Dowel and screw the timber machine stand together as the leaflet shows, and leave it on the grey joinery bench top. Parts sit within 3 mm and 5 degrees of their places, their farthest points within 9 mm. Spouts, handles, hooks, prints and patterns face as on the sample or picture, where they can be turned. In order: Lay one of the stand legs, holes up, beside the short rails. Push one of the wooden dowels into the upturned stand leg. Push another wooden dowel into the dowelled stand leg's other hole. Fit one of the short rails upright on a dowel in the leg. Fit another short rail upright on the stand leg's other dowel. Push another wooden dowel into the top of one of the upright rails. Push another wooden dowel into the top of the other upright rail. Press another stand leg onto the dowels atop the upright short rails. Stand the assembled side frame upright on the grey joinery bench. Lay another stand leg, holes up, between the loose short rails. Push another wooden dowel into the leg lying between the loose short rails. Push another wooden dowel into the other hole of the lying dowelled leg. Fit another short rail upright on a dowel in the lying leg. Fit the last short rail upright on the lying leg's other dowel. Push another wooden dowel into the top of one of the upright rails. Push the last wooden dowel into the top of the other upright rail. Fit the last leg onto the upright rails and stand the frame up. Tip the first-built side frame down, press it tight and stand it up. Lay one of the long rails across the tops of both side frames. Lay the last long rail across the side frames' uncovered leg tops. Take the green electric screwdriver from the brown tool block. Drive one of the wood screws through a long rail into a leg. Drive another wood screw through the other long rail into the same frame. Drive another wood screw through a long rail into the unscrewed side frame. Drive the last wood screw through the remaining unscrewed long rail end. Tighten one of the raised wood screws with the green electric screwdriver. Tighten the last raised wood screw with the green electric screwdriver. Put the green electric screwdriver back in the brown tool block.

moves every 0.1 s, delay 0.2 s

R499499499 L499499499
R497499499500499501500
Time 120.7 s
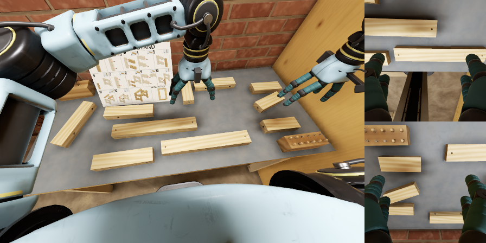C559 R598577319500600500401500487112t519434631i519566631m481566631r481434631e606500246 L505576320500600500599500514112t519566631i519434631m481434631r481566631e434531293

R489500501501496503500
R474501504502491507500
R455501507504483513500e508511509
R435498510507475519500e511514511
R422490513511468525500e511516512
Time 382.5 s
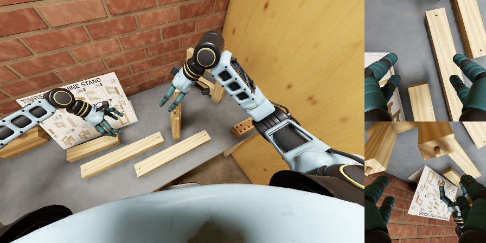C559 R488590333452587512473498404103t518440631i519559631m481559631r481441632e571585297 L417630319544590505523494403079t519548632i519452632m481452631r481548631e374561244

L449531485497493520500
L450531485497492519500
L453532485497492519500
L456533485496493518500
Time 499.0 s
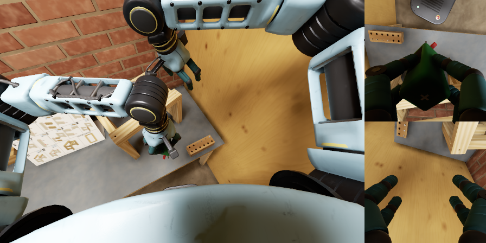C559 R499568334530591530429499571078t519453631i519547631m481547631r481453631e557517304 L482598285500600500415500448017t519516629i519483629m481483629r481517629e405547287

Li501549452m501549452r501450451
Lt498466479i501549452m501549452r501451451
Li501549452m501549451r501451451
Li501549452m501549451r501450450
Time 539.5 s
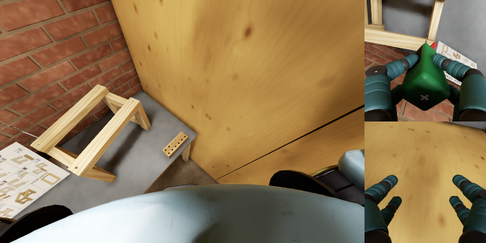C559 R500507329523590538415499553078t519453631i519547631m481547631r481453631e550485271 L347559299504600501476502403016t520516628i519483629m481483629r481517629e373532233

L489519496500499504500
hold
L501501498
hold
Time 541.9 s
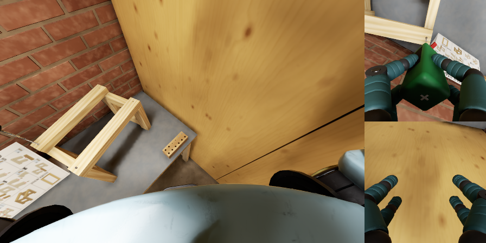C559 R500507329523590538415499553078t519453631i519547631m481547631r481453631e550485271 L338575298499600502478502402016t520516628i519483629m481483629r481517629e371539229

L502500498
hold
hold
hold
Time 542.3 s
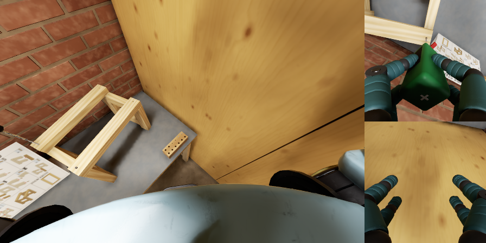C559 R500507329523590538415499553078t519453631i519547631m481547631r481453631e550485271 L338576298499600502478502402016t520516628i519483629m481483629r481517629e371540229

hold
hold
L503497498
hold
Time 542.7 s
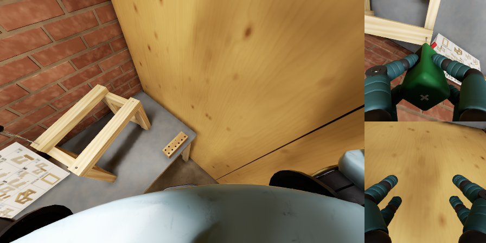C559 R500507329523590538415499553078t519453631i519547631m481547631r481453631e550485271 L338576298499600502478502402016t520516628i519483629m481483629r481517629e371540229

hold
L502498499
hold
L502499499
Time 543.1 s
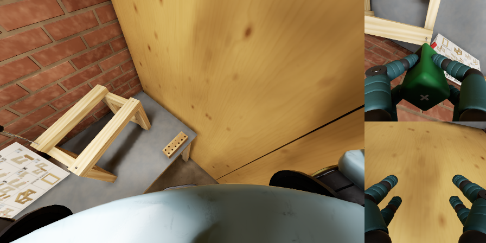C559 R500507329523590538415499553078t519453631i519547631m481547631r481453631e550485271 L338576297499600502478502402016t520516628i519483629m481483629r481517629e371540229

L502506499
L501513498500500501500
L501515498
L501512498
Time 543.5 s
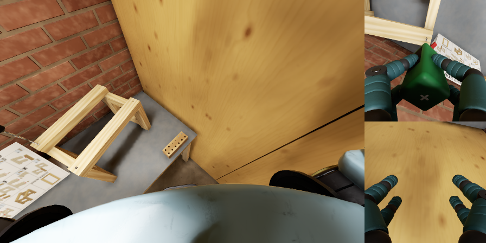C559 R500507329523590538415499553078t519453631i519547631m481547631r481453631e550485271 L338578298499600502479502402016t520516628i519483629m481483629r481517629e371540229

L500507499
L499502500500500500500
L497499499
L497498498
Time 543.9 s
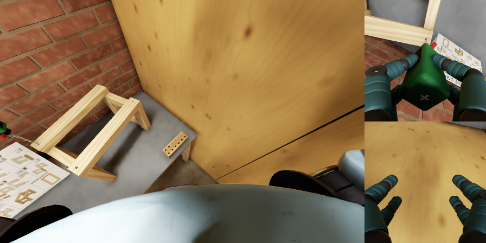C559 R500507329523590538415499553078t519453631i519547631m481547631r481453631e550485271 L337582298498600502478502402016t520516628i519483629m481483629r481517629e371541228

L499498501
L502498503
L502498501
L500498496
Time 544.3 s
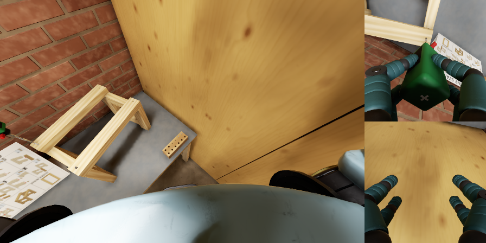C559 R500507329523590538415499553078t519453631i519547631m481547631r481453631e550485271 L336582298499600502478502402016t520516628i519483629m481483629r481517629e371540229

L500498496
L502498498
L504498500
L505498499
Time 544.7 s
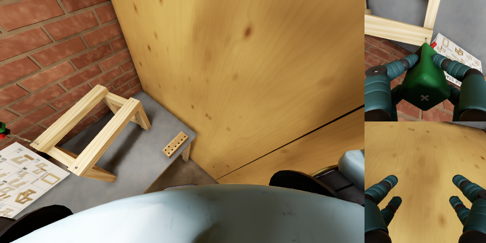C559 R500507329523590538415499553078t519453631i519547631m481547631r481453631e550485271 L336582298499600502478502402016t520516628i519483629m481483629r481517629e371541229

hold
L504498498
hold
hold
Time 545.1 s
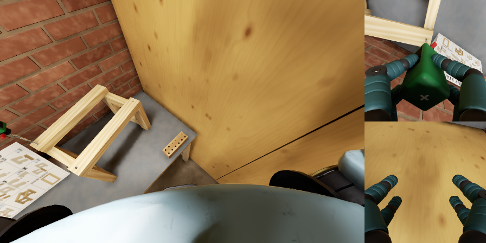C559 R500507329523590538415499553078t519453631i519547631m481547631r481453631e550485271 L337582298498600502478502402016t520516628i519483629m481483629r481517629e371541229

hold
hold
L501498498
L501500498
L501502499
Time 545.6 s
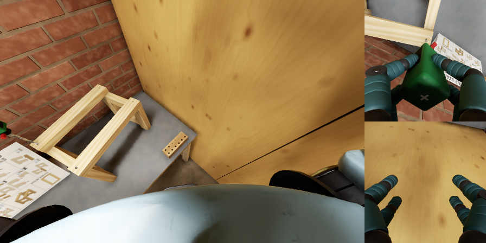C559 R500507329523590538415499553078t519453631i519547631m481547631r481453631e550485271 L337582298498600502478502402016t520516628i519483629m481483629r481517629e371541228

L502502499
hold
L501499499
L501497499
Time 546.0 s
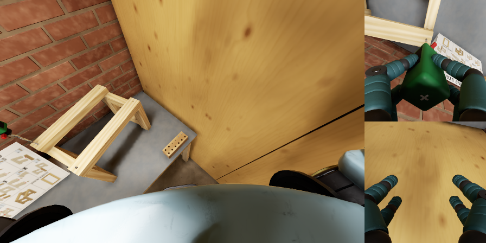C559 R500507329523590538415499553078t519453631i519547631m481547631r481453631e550485271 L337582298498600502478502402016t520516628i519483629m481483629r481517629e371541229

L501496500
L502496501
L503499501
L503502499
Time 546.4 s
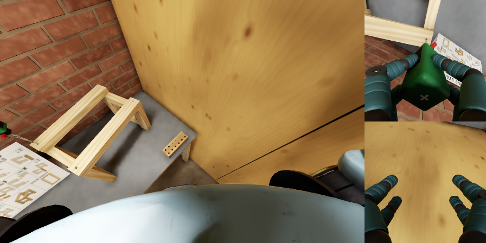C559 R500507329523590538415499553078t519453631i519547631m481547631r481453631e550485271 L337582298498600502478501402016t520516628i519483629m481483629r481517629e371541229

L503505497
L501507496
L500507497
hold
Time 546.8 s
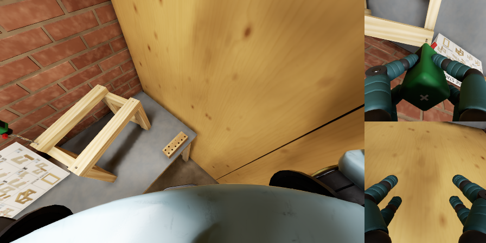C559 R500507329523590538415499553078t519453631i519547631m481547631r481453631e549485271 L337583298498600502478502402016t520516628i519483629m481483629r481517629e370542229

hold
hold
L500506499t499465476m500549452
hold
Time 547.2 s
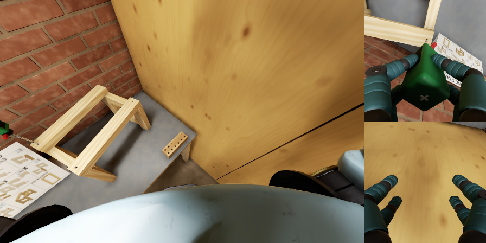C559 R500507330523590538415499553078t519453631i519547631m481547631r481453631e549485272 L337583298498600502478502402016t520516628i519483629m481483629r481517629e370542229

hold
hold
hold
L500506498
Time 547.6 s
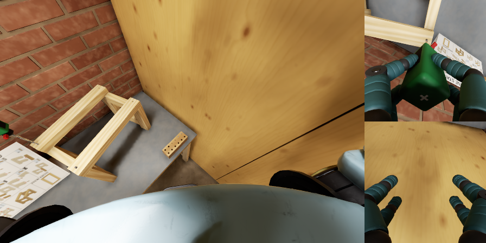C559 R500507330523590538415499553078t519453631i519547631m481547631r481453631e549485272 L337584298498600502479502402016t520515628i519483629m481483629r481517629e370542229

hold
L500506499
L500506499
hold
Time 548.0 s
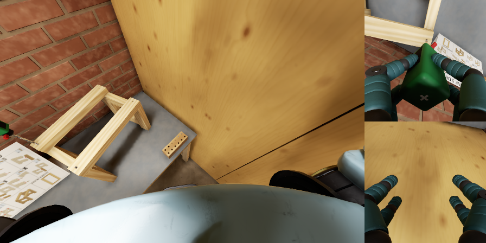C559 R500507330523590538415499553078t519453631i519547631m481547631r481453631e549485272 L337584298498600502479502402016t520515628i519483629m481483629r481517629e370542229

L500506498
hold
hold
L500506499
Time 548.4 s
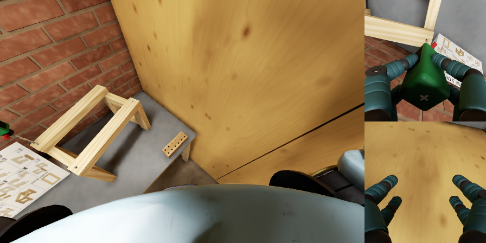C559 R500507330523590538415499553078t519453631i519547631m481547631r481453631e549485272 L337584298498600502479502402016t520515628i519483629m481483629r481517629e370542229

hold
hold
hold
L500507498
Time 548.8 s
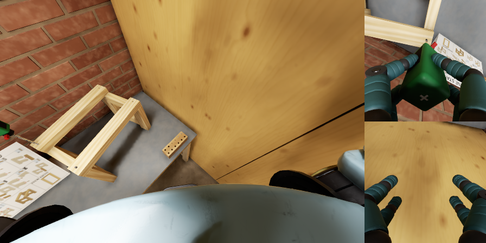C559 R500507330523590538415499553078t519453631i519547631m481547631r481453631e549485272 L337584298498600502479502402016t520515628i519483629m481483629r481517629e370542229

L500509498
L500509498
hold
L499510499
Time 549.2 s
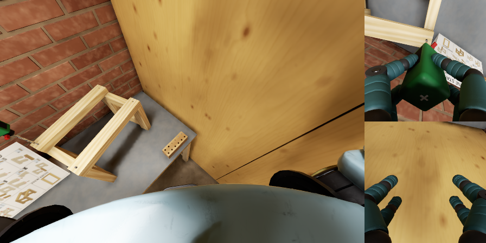C559 R500507330523590538415499553078t519453631i519547631m481547631r481453631e548485272 L337585298498600502479502402016t520515628i519483629m481483629r481517629e370542229

hold
hold
hold
L499509498
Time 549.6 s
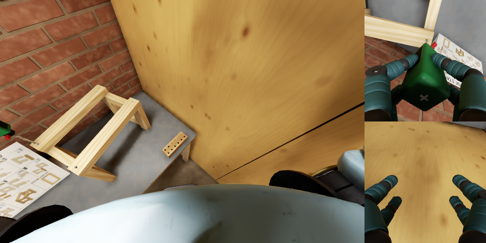C559 R500507330523590538415499553078t519453631i519547631m481547631r481453631e548485272 L337585299498600502479502402016t520515628i519483629m481483629r481517629e370542229

L499509498
L499509498
L499509499
L499509499
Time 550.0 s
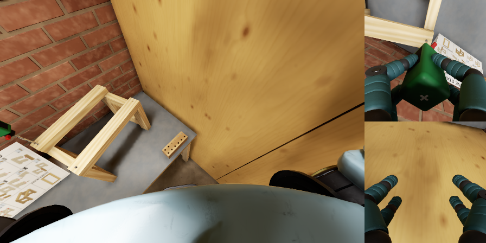C559 R500507330523590538415499553078t519453631i519547631m481547631r481453631e548485272 L337585298498600502479502402016t521515628i519483629m481483629r481517629e370542229

L499509499
hold
L499509498
L499509498
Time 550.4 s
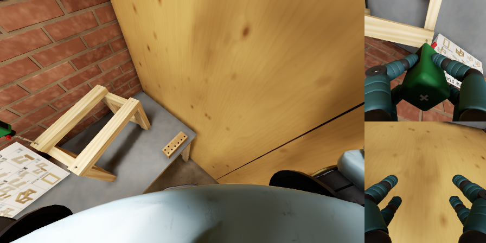C559 R500507330523590538415499553078t519453631i519547631m481547631r481453631e548485272 L337585299498600502479502402016t521515628i519483629m481483629r481517629e370542229

hold
L499509499
L499510499
hold
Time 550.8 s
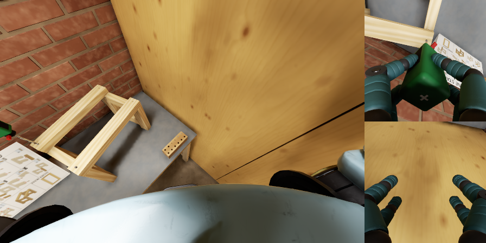C559 R500507330523590538415499553078t519453631i519547631m481547631r481453631e548485272 L337586298498600502479502402016t521515628i519483629m481483629r481517629e370542229

hold
hold
L498510498
hold
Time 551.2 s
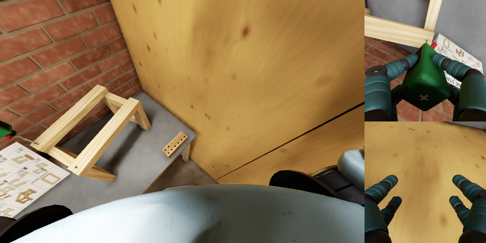C559 R500507330523590538415499553078t519453631i519547631m481547631r481453631e548485272 L337586299498600502479502402016t521515628i519483629m481483629r481517629e370542229

hold
hold
L499510499
hold
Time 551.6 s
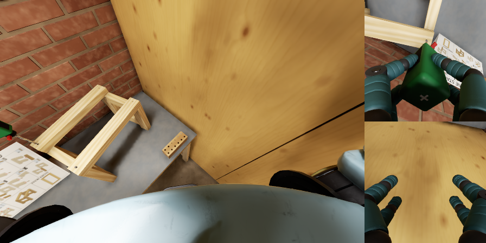C559 R500507330523590538415499553078t519453631i519547631m481547631r481453631e548485272 L336586298498600502479502402016t521515628i519483629m481483629r481517629e370542229

hold
L499510498
hold
L499510498
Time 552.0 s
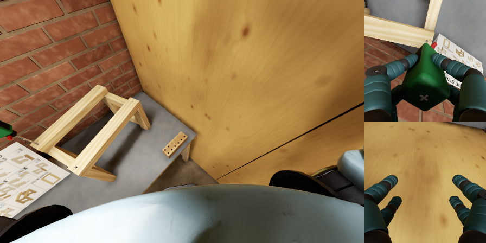C559 R500507330523590538415499553078t519453631i519547631m481547631r481453631e548485272 L337586299498600502479502402016t521515628i519483629m481483629r481517629e370542229

hold
hold
L498510499
hold
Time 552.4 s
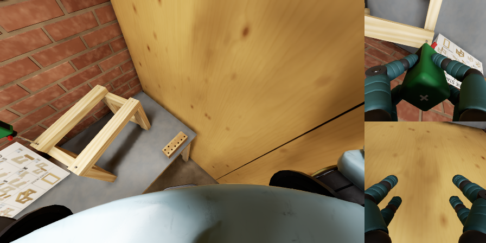C559 R500507330523590538415499553078t519453631i519547631m481547631r481453631e548485272 L337587299498600502479502402016t521515628i519483629m481483629r481517629e370543229

hold
hold
L499510498
hold
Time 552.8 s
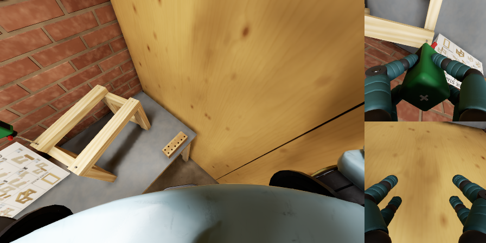C559 R500507330523590538415499553078t519453631i519547631m481547631r481453631e548485272 L336587299498600502480502402016t521515628i519483629m481483629r481517629e370542229

L499510498
hold
hold
hold
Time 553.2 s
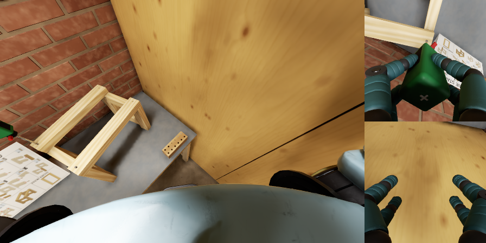C559 R500507330523590538415499553078t519453631i519547631m481547631r481453631e548485272 L336587299498600502480502402016t521515628i519483629m481483629r481517629e369543229

L499511499
hold
L499511498
L498511498
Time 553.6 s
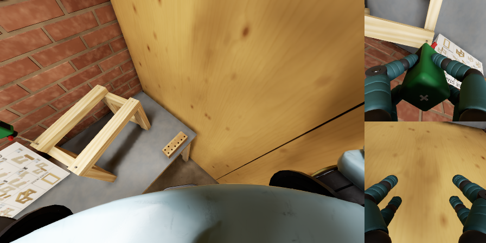C559 R500507330523590538415499553078t519453631i519547631m481547631r481453631e548485272 L337587299498600502480502402016t521515628i519483629m481483629r481517629e369543229

hold
hold
L498511499
hold
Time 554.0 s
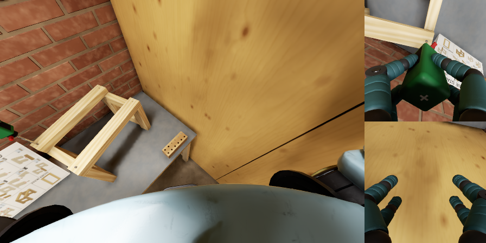C559 R500507330523590538415499553078t519453631i519547631m481547631r481453631e548485272 L336587299498600503480502402016t521515628i519483629m481484629r481517629e369543229

L498512498
hold
hold
L498512499
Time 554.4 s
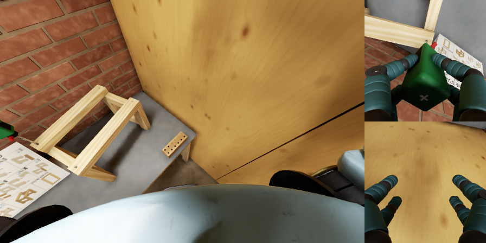C559 R500507330523590538415499553078t519453631i519547631m481547631r481453631e548485272 L336588299498600503480502402016t521515628i519483629m481484629r481517629e369543229

L498510499
L498502499
L498494499
L499492499
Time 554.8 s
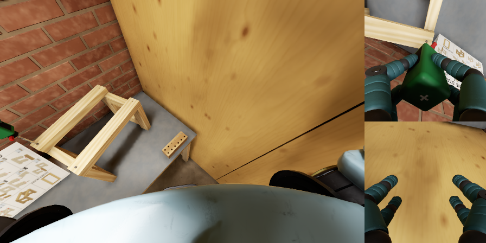C559 R500507330523590538415499553078t519453631i519547631m481547631r481453631e548485272 L336588299498600502480502402016t521515628i519483629m481484629r481517629e369543229

hold
hold
hold
hold
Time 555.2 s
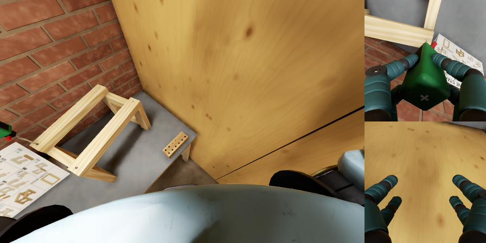C559 R500507329523590538415499553078t519453631i519547631m481547631r481453631e551484271 L337586298499600502479502402016t521515628i519483629m481483629r481517629e372542228

L504484499
L507472501500501500500
L519461504500502500500
L534460507500504500500
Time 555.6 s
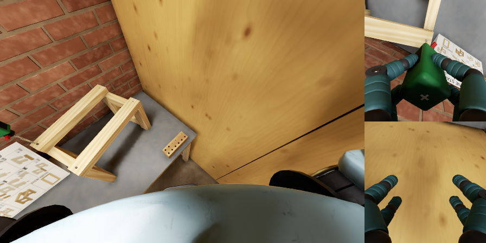C559 R500507329523590538415499553078t519453631i519547631m481547631r481453631e550485271 L338582298498600502478502402016t521515628i519483629m481483629r481517629e371542228

L550466510500505500500
L561474513500506500500
L568485515500506500500
L569493516500506500500
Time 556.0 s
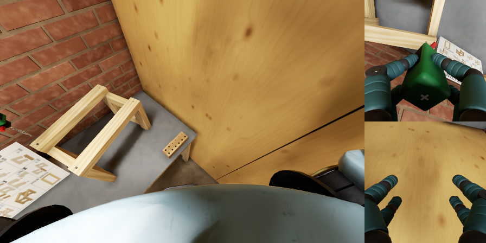C559 R500507329523590538415499553078t519453631i519547631m481547631r481453631e550484271 L352570302498600502473502404016t521515628i519483629m481483629r481517629e371539230

L569500517500506499500
L569505517500507499500e503488514
L570509516500507499500e504486517
L570511515500506499500e506483521
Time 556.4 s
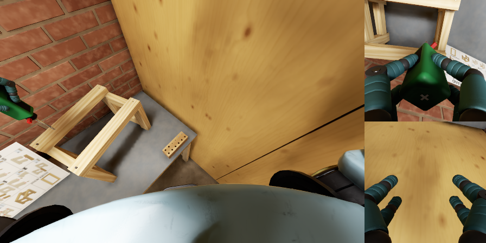C559 R500507329523590538415499553078t519453631i519547631m481547631r481453631e550485271 L375570308498600502466502406016t521515628i519483629m481483629r481517629e372537233

L570514514500506499500
L569516514500506499500
L568519514500506499500
L567521515500506499500
